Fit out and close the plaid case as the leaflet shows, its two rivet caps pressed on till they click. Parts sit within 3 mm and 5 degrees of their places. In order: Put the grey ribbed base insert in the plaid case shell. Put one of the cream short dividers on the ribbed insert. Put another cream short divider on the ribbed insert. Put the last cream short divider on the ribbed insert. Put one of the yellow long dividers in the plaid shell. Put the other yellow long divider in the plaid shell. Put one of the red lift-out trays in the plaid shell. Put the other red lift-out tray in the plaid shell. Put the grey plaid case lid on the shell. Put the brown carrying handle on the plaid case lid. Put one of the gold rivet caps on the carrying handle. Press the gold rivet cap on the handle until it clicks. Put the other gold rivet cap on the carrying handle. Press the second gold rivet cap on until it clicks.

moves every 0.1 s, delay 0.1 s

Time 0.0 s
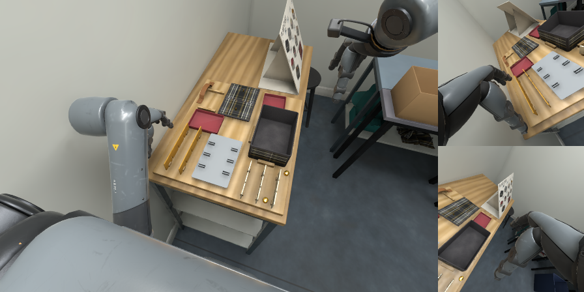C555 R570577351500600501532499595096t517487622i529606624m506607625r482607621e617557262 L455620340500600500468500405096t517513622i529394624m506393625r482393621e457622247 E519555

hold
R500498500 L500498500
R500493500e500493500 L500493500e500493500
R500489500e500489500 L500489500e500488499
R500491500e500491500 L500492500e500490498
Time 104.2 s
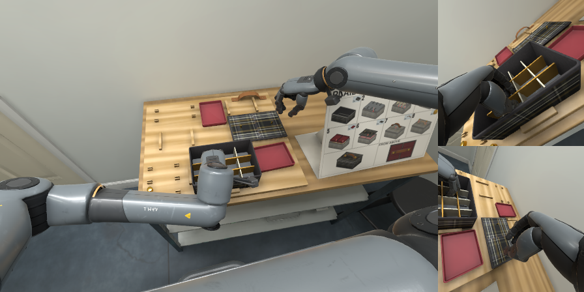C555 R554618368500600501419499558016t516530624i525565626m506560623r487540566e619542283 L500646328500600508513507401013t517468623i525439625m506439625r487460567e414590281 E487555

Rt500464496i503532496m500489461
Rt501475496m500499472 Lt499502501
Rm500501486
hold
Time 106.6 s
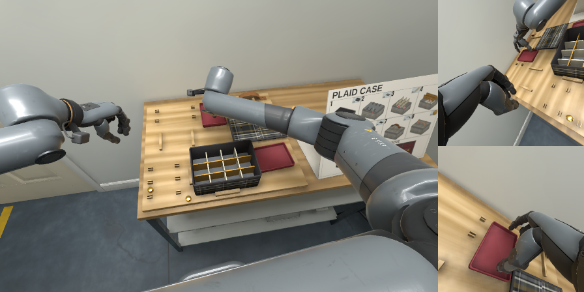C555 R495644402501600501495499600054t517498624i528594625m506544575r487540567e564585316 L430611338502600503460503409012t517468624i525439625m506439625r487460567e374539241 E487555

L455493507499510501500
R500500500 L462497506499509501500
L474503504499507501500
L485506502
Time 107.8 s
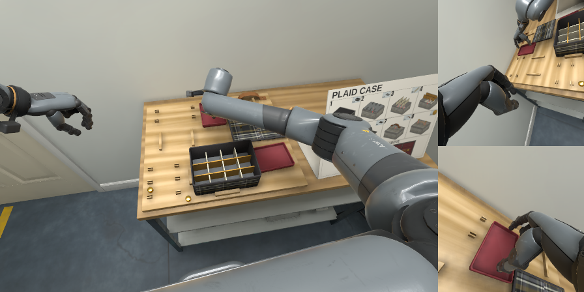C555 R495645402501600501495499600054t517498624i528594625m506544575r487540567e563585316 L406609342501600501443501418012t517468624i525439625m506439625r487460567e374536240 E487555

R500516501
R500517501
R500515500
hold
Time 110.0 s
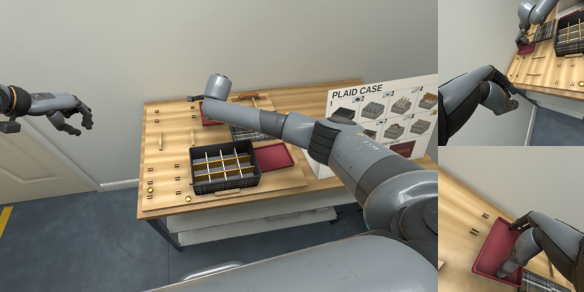C555 R495649402501600501495499600063t515489622i528594627m506544575r487540567e562587315 L406609342501600501443501418012t517468624i525439625m506439625r487460567e374536239 E487555

R500474474
R500473463
R499475455
R499477452e522500492
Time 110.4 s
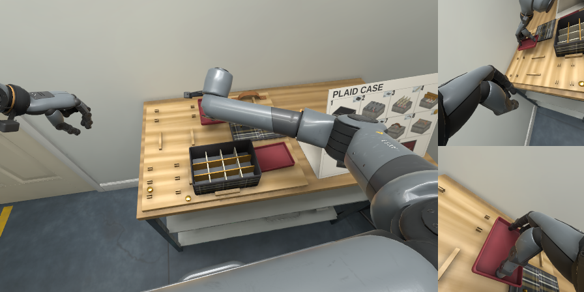C555 R495637391501600502495499600063t515489622i528594627m506544575r487540567e571585314 L406608342501600501443501418012t517468624i525439625m506439625r487460567e374536239 E487555

R499479451e520499492
R498481450e516501492
R498484449e512504492
R498486448e510505492
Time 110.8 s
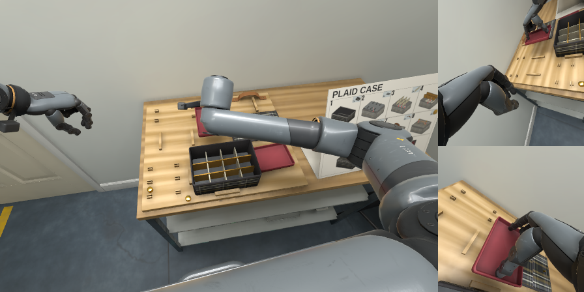C555 R494628370500600502495498600063t515489622i528594627m506544575r487540567e580586310 L406609342501600501443501418012t517468624i525439625m506439625r487460567e374536239 E487555

R499489448e507506491
R499493448e504508491
R499502451e502510491
R498510458
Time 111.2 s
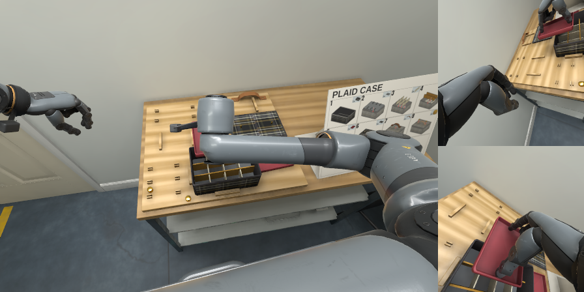C555 R494623347500600502495498600063t515489622i528594627m506544575r487540567e584588306 L406609342501600501443501418012t517468624i525439625m506439625r487460567e374536240 E487555

R498515473
R499516487
R500511495
hold
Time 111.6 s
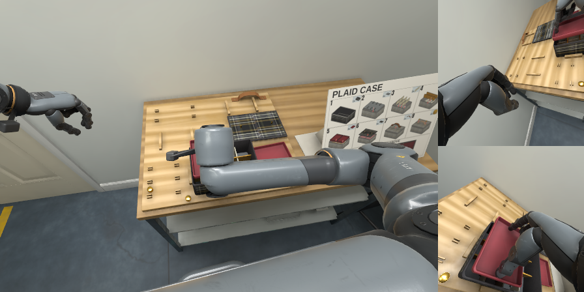C555 R493628334501600501495499600063t515489622i528594627m506544575r487540567e585593302 L406609342501600501443501418012t517468624i525439625m506439625r487460567e374536240 E487555

hold
hold
R500501500
R500503500
R499505500
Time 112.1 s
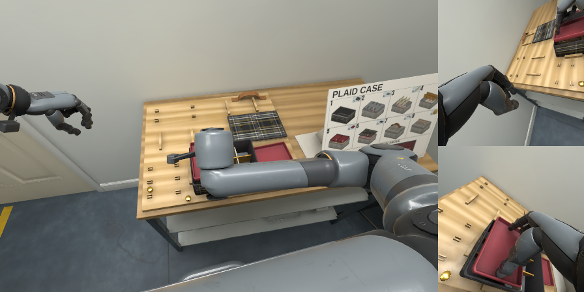C555 R493630334501600501495499600063t515489622i528594627m506544575r487540567e585593302 L406609342500600501443501418012t517468624i525439625m506439625r487460567e374536239 E487555

R499505500500501499500
R500505499
R500505499500500500500
R500506500
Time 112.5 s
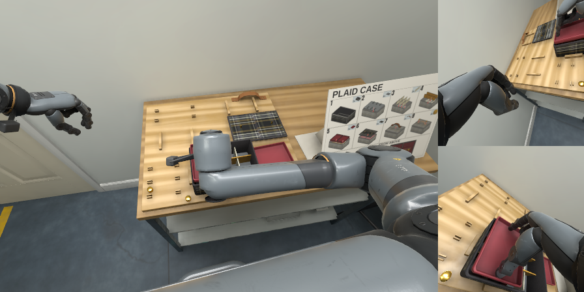C555 R493632334502600501496499600063t515489622i528594627m506544575r487540567e584594302 L406609342500600501443501418012t517468624i525439625m506439625r487460567e374536239 E487555

R501506500
R501505500
R500505500
R500505500
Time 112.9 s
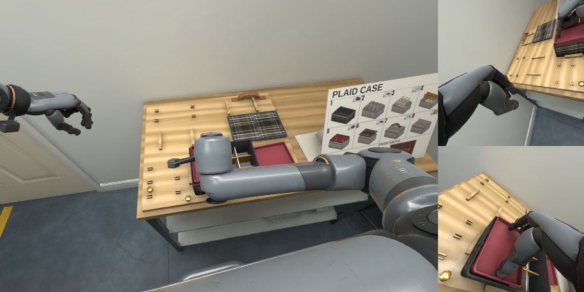C555 R493635334501600501496499600063t515489622i528594627m506544575r487540567e584594301 L406609342500600501443501418012t517468624i525439625m506439625r487460567e374536239 E487555

R500505500
R500506500
R500506499
R500505500
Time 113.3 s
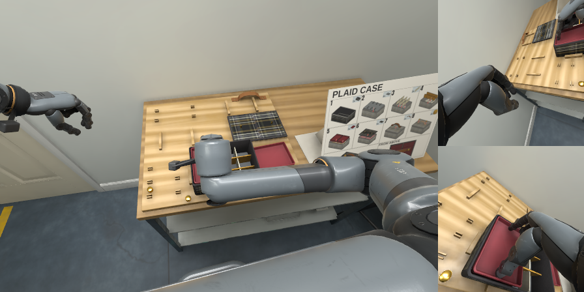C555 R493637334501600501496499600063t515489622i528594627m506544575r487540567e584595300 L406609342500600501443501418012t517468624i525439625m506439625r487460567e374536239 E487555

R500505500e501498501
R500505500
R500505500
R500505499
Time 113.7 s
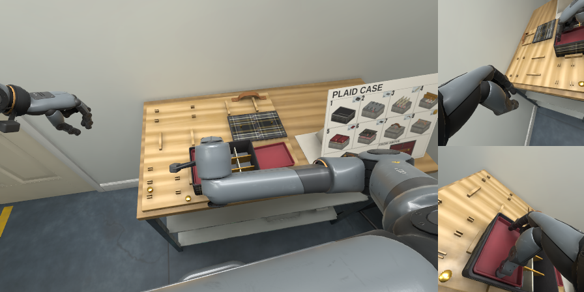C555 R493640334501600501496499600063t515489622i528594627m506544575r487540567e585595300 L406609342500600501443501418012t517468624i525439625m506439625r487460567e374536239 E487555

R500504500
R500500500
hold
hold
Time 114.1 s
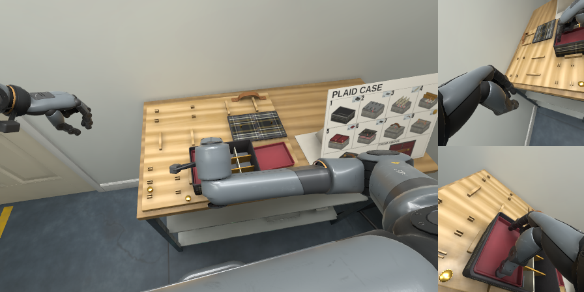C555 R493640334501600501496499600063t515489622i528594627m506544575r487540567e584595300 L406609342500600501443501418012t517468624i525439625m506439625r487460567e374536240 E487555

hold
hold
hold
Rt501506501i500505498
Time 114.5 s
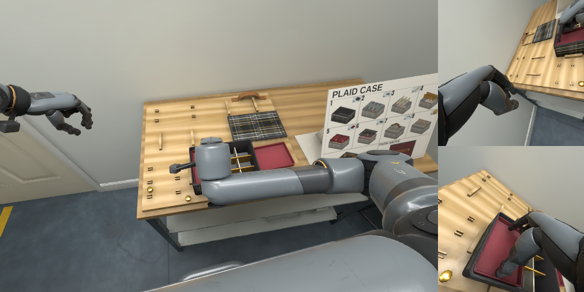C555 R493640334501600501496499600063t515489622i528594627m506544575r487540567e584595300 L406609342500600501443501418012t517468624i525439625m506439625r487460567e374536240 E487555

Rt501509501i500499498
Ri499496498
Rt501504500i500499499
Rt500514501i499489501m500500498r500500498
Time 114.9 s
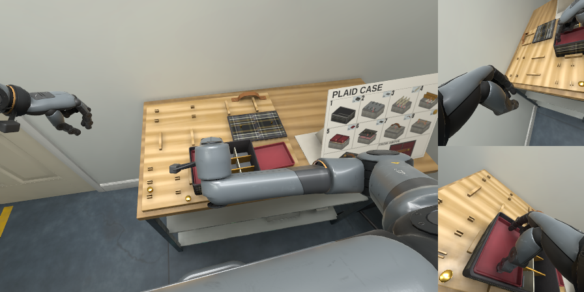C555 R493640334501600501496499600054t516498624i528593626m506544575r487540567e584595300 L406609342500600501443501418012t517468624i525439625m506439625r487460567e374536240 E487555

Rt502531499i498472498m500500497r500500497
Rt502540496i497462494m500500497r500500497
Rt502532493i497470492m500500497r500500497
Rt499492500i501510501m500500503r500500503
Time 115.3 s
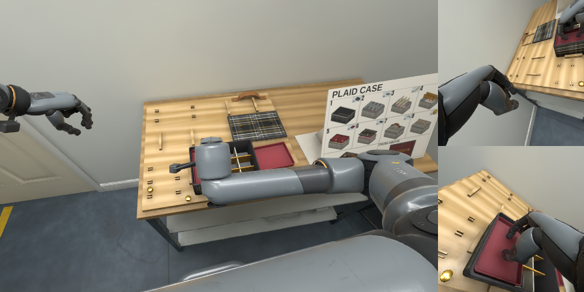C555 R493640334501600501496499600004t518531623i525560622m506544572r487540564e584595300 L406609342500600501443501418012t517468624i525439625m506439625r487460567e374536240 E487555

Rt498475502i502525504
Rt499470503i503529504r500500503
Rt500473500i502521500
Ri501516499
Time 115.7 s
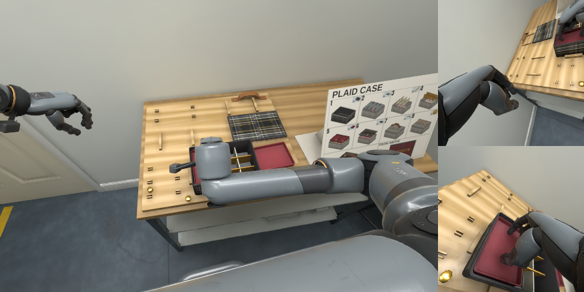C555 R493640334501600501496499600037t517510624i527583625m506544575r487540567e584595300 L406609342500600501443501418012t517468624i525439625m506439625r487460567e374536240 E487555

Rt500495499i501511499
Rt500502500i500504500
Ri500499500 Li500499501
Ri500498500 Lt500507501i501491502m500504497
Ri500497500 Lt499522502i502476503m500515482
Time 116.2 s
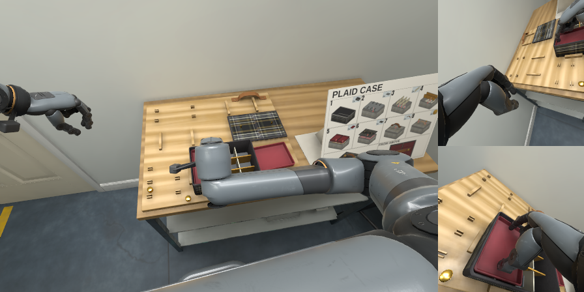C555 R493640334501600501496499600051t517501623i528594625m506544575r487540567e584595300 L406609342500600501443501418013t517468624i525438625m506439625r487460567e374536240 E487555

Lt500536500i503465500m500519464
Lt500536497i503467497m500510461
Ri500498500 Lt501525496m500501472
Lm500499486
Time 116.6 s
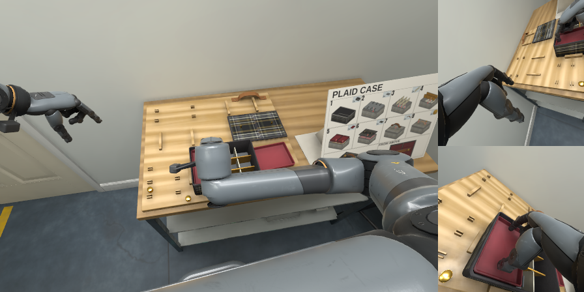C555 R493640334501600501496499600049t517501623i528592625m506544575r487540567e584595300 L406609342500600501443501418046t516495626i528408627m506457596r487460567e374536239 E487555

hold
Lm500500498
hold
Ri500500501 Lt500497501i500501500
R501492500 L507496500500501500500t500489502i500505501
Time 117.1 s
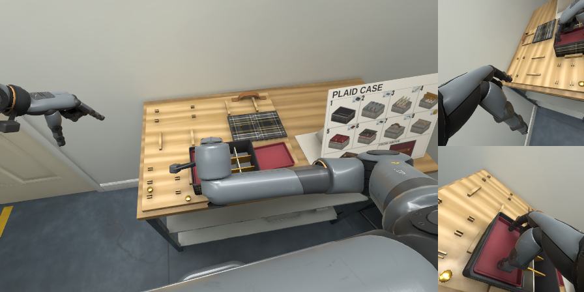C555 R493640334501600501496499600049t517502623i528590624m506544575r487540567e584595300 L406609342500600501443501418070t517513622i529397624m506456575r487460567e374536239 E487555

R501480500 L517490501500502500500i499508500
R504470502500498500500 L531487502500503500500i500502499
R510465506500494500500 L543489502500505500500
R521465512500489500500e529473501 L550492502500506500500
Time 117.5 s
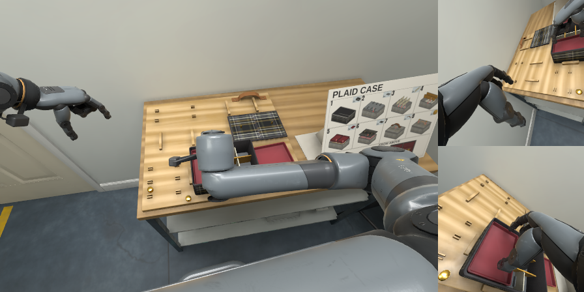C555 R494630335501600501493499600048t517502623i528590625m506544575r487540567e586594301 L416605343501600501440501420055t517502624i528405625m506456575r487460567e374536241 E487555

R531468517500485501500e543463494 L553495502500507500500t500492501i500507501m500500499r500500499
R538472521500483501500e549457485 L554497502500507500500t500499500i500502500m500501500r500500501
R542476523500482500500e548453477 L555498502500507500500t500495501i500506501m500500499r500500499
R543479523500482500500e543446473 L554499502500506500500t499503499i500498499m500500501r500500501
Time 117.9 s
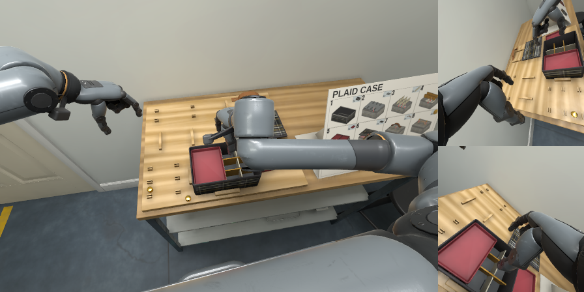C555 R508617342500600502470499595048t517502623i528590625m506544575r487540567e602578298 L439602344500600501432501427050t517499624i528408625m506456575r487460567e376538250 E487555

R544481524500483501500 L553500502500506500500t500503499
R544484525500483501500 L553502502500506500500e515508534
R545486525500483500500 L553503502500506500500i500499500e516508533
R546489526500483500500 L553504503500506499500
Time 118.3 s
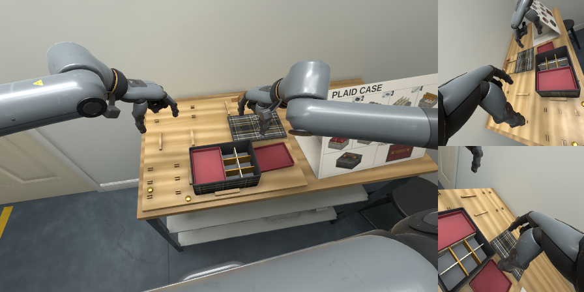C555 R528610353500600502446499584048t517502623i528590625m506544575r487540567e618555286 L463604345500600500426500433053t517501623i528406625m506456575r487460567e381542264 E487555

R547491526500482501500 L553505503500506499500
R543494525500483501500 L552506502500506500500e526510533
R538498522500484501500 L552507502500505500500e529507532
R528504515499487501500 L553509502500505500500m500500499
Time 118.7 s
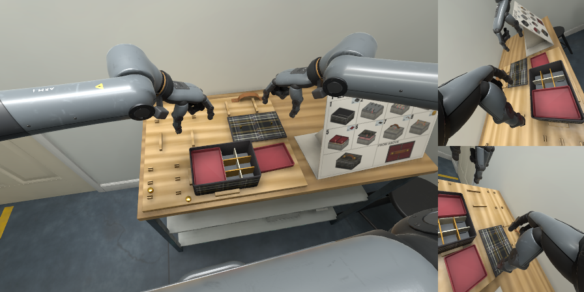C555 R547607364499600502426498567048t517502623i528590625m506544575r487540567e620538279 L486606346500600500420500440054t517501623i528406625m506456575r487460567e392547280 E487555

R518508509500491500500 L553510502501506500500
R509508505 L551511502501506500500
L550514502501506499500
R500501499 L549516502500506499500e541512520
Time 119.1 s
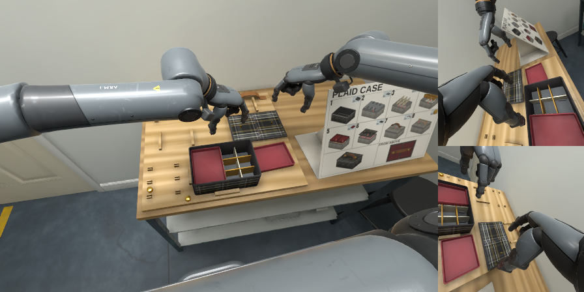C555 R554609368498600502419497559048t517502623i528590625m506544575r487540567e619539280 L510610347500600500415500448054t517501623i528406625m506456575r487460567e407551292 E487555

R500500499 L548518502500506500500e542509517
L548522502501506500500e544511514
L547526502501506500500
L542530502501506499500
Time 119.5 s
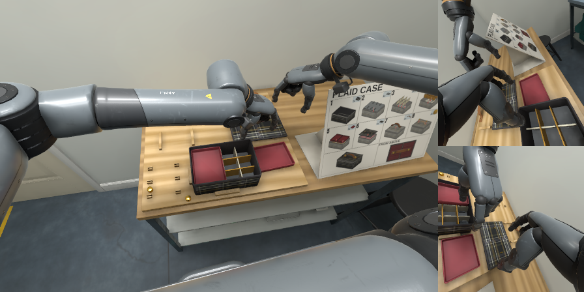C555 R554609368498600502419498559048t517502623i528590625m506544575r487540567e620539280 L531619348499600500410499456054t517501623i528406625m506456575r487460567e426555300 E487555

L537535502501507499500
L529538502501506500500
L521539502501504500500
L512535501
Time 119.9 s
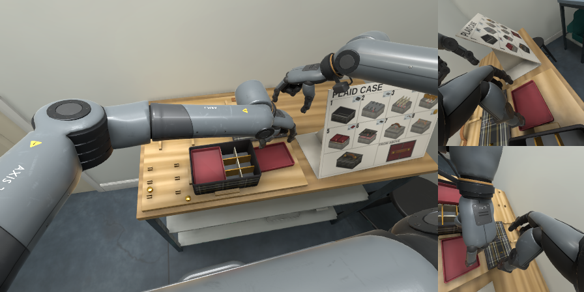C555 R554609368498600502419498559048t517502623i528590625m506544575r487540567e620539280 L547634348499600500406499465054t517501623i528406625m506456575r487460567e445564301 E487555

L504526501
L500516501500500499500
hold
hold
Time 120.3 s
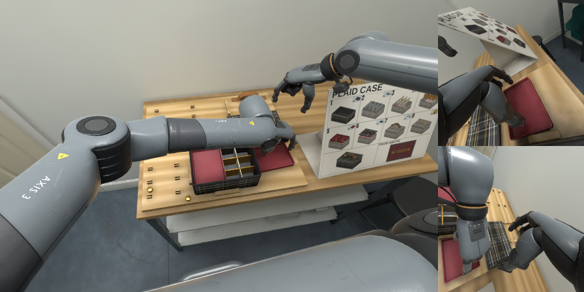C555 R554609368498600502419498559048t517502623i528590625m506544575r487540567e620539280 L549644349500600500406500466054t517501623i528406625m506456575r487460567e452570299 E487555

hold
L499501501
L498506501500500501500
L497510501e505501500
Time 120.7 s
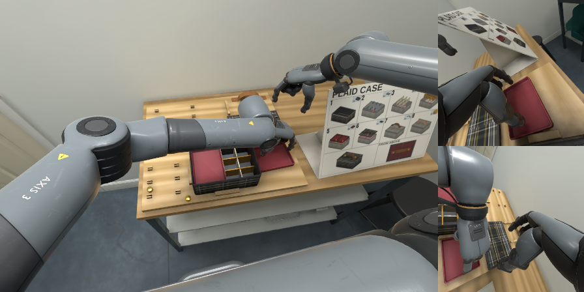C555 R554609368498600502419498559048t517502623i528590625m506544575r487540567e620539280 L549645349500600500406500465054t517501623i528406625m506456575r487460567e452571299 E487555

L498512501
L499513501
L500513500
L500510500
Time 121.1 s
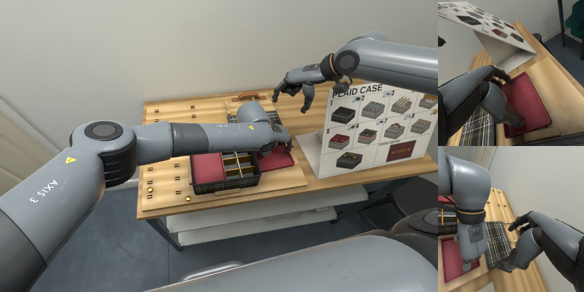C555 R554609368498600502419498559048t517502623i528590625m506544575r487540567e620540280 L548651349499600500406499466054t517501623i528406625m506456575r487460567e454572298 E487555

L500505499
hold
hold
Lt498512498i500496500
L500500500
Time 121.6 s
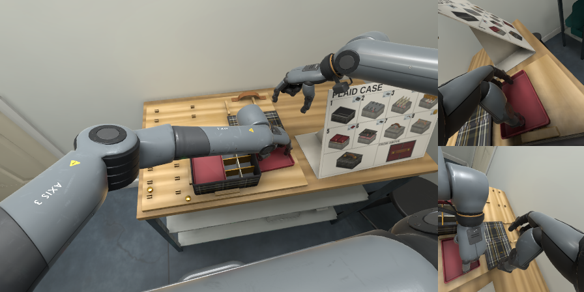C555 R554609368498600502419498559048t517502623i528590625m506544575r487540567e620540280 L548653349499600500406499466054t517501623i528406625m506456575r487460567e455574297 E487555

Lt498510498i500496500
Lt499509497i501495499
Lt499510496i501493499
Li501490498
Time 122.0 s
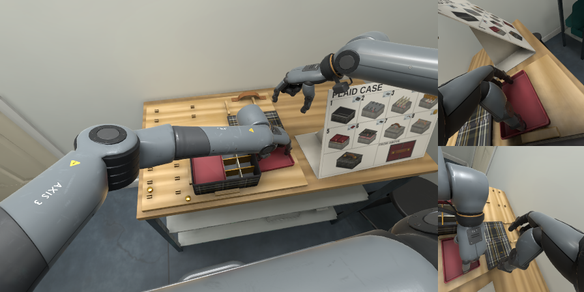C555 R554609368498600502419498559048t517502623i528590625m506544575r487540567e620540280 L548653349499600500406499466062t516509623i528405626m506456575r487460567e455574297 E487555

Lt499509497i501488497
Lt499507498i501485495
Lt499506498
hold
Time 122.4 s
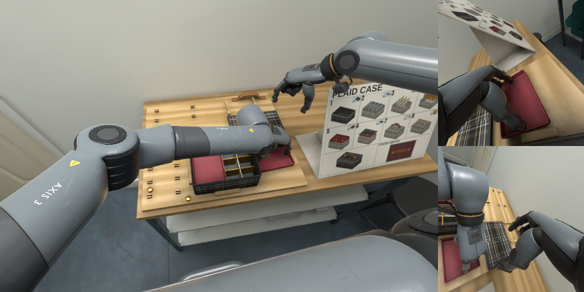C555 R554609368498600502419498559048t517502623i528590625m506544575r487540567e620540280 L548653349499600500406499465062t516508623i528404626m506456575r487460567e455574297 E487555

hold
hold
L500489500
L501478500
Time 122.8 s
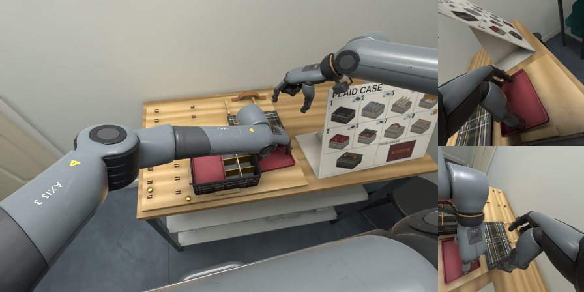C555 R554609368498600502419498559048t517502623i528590625m506544575r487540567e620540280 L548653349499600500406499466060t516505623i528401625m506456575r487460567e455574297 E487555

L502473500
L502473500
L502472500499500500500e496484506
L501473500e495483505
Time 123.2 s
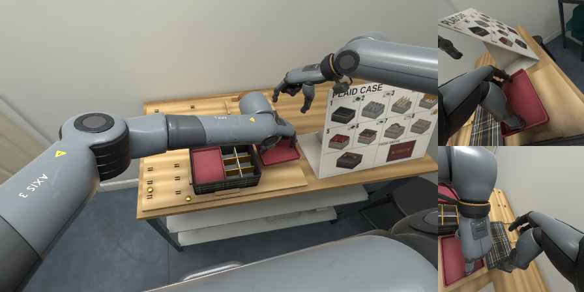C555 R554609368498600502419498559048t517502623i528590625m506544575r487540567e620539280 L549640349499600500406499465060t516505623i528401625m506456575r487460567e452569299 E487555

L500473500
L499474499500498500500
L495480498500493500500
L491487496500488500500
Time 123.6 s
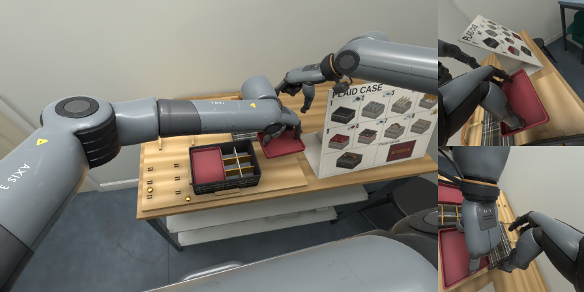C555 R554609368498600502419498559048t517502623i528590625m506544575r487540567e620540280 L549629349499600500407499463060t516505623i528401625m506456575r487460567e449563301 E487555

L489493495500485500500
L488496495500483500500
L486497494499482500500
L486498494499482500500e485502498
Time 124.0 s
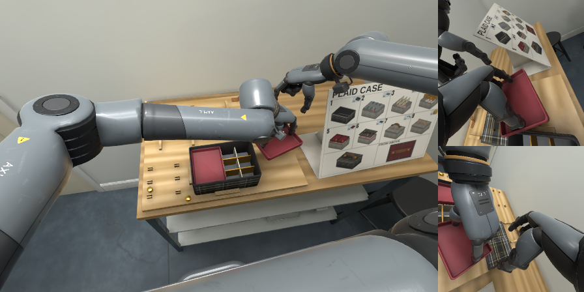C555 R554609368498600502419498559048t517502623i528590625m506544575r487540567e620540280 L545626348499600500417499445060t516505623i528401625m506456575r487460567e442562302 E487555

L486498494500482500500
L485498494500482500500
L485498494500482500500
L485499494500483500500
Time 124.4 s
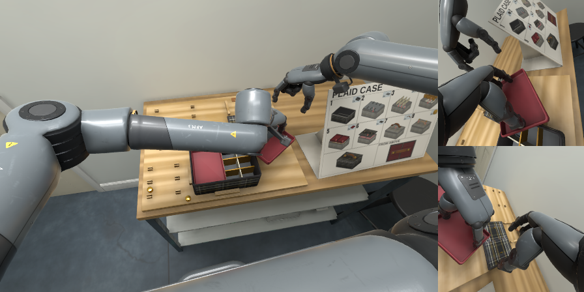C555 R554609368498600502419498559048t517502623i528590625m506544575r487540567e620540280 L537625345500600499438499422060t516505623i528401625m506456575r487460567e436564301 E487555

L485500493500483500500
L485500493500482501500
L485500493500482501500e496503498
L485500494500483500500e496503498
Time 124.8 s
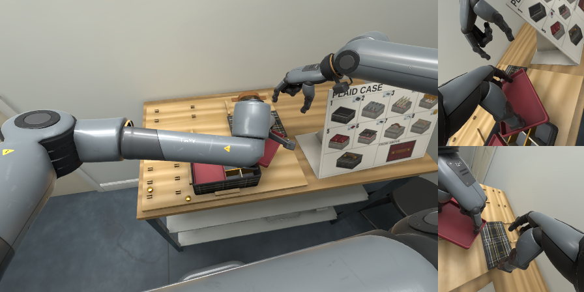C555 R554609368498600502419498559048t517502623i528590625m506544575r487540567e620540280 L531624342500600500462500408060t516505623i528401625m506456575r487460567e432567299 E487555

L485501494500483500500e497505498
L485502494499482500500e499506498
L485502494499482500500
L486502494500482501500
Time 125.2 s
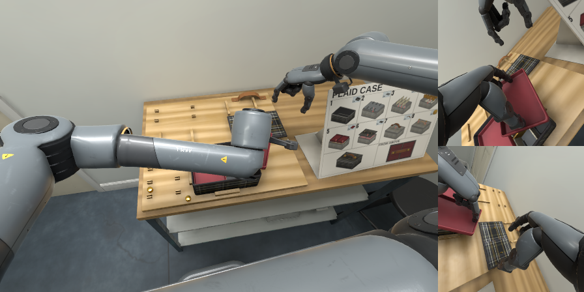C555 R554609368498600502419498559048t517502623i528590625m506544575r487540567e620540280 L524625339501600499488499401060t516505623i528401625m506456575r487460567e431569298 E487555

L486503494500483501500
L488503495500483501500
L489504495500484500500
L490505496500486500500
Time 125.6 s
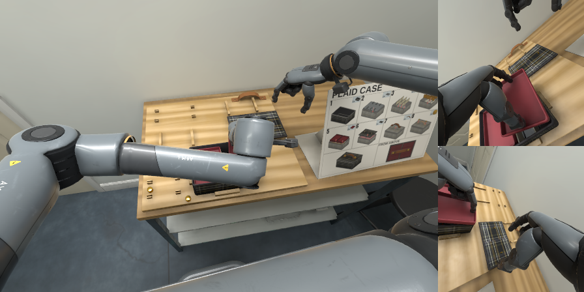C555 R554609368498600502419498559048t517502623i528590625m506544575r487540567e620540280 L518626337500600500515499401060t516505623i528401625m506456575r487460567e431573297 E487555

L493508497500490501500e503504499
L495509498500494501500
L497506499
hold
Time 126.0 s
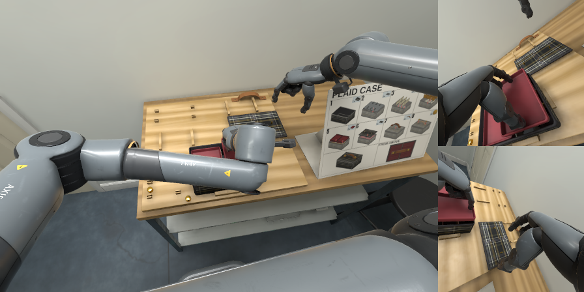C555 R554609368498600502419498559048t517502623i528590625m506544575r487540567e620540280 L515630336500600500528500404060t516505623i528401625m506456575r487460567e432576296 E487555

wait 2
L501501500
L501503499499500500500
L500505499
L500505499
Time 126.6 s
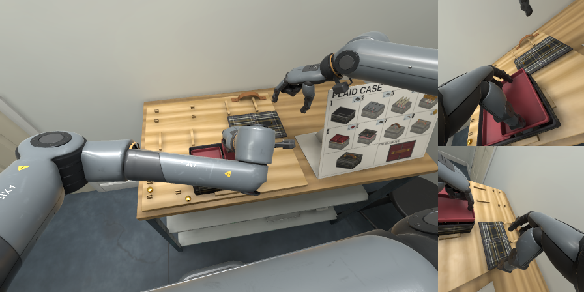C555 R554609368498600502419498559048t517502623i528590625m506544575r487540567e620540280 L515631336500600499528499404060t516505623i528401625m506456575r487460567e432576296 E487555

L500506500
L500506500
L500505499
L500505499
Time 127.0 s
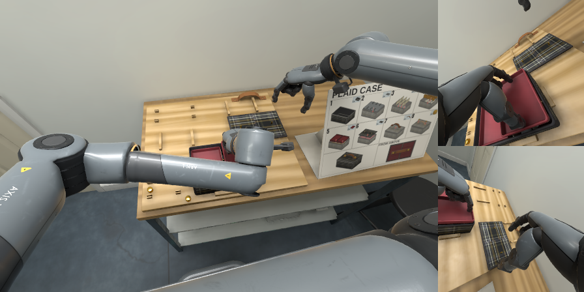C555 R554609368498600502419498559048t517502623i528590625m506544575r487540567e620540280 L515633336500600499528499404060t516505623i528401625m506456575r487460567e433577295 E487555

L500505500
L500505500
L499506500
L499506500
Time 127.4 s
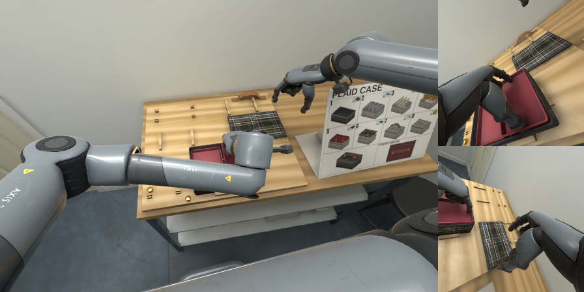C555 R554609368498600502419498559048t517502623i528590625m506544575r487540567e620540280 L515635336500600499528499404060t516505623i528401625m506456575r487460567e433578295 E487555

L500505500
L500505500
L500505500
L500506500
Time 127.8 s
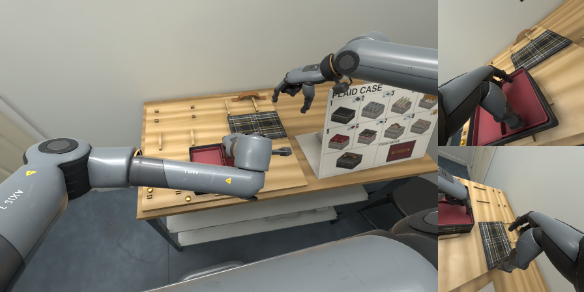C555 R554609368498600502419498559048t517502623i528590625m506544575r487540567e620540280 L515638336500600499528499404060t516505623i528401625m506456575r487460567e433579294 E487555

L500506500
L499505500
L500503499
L500500500
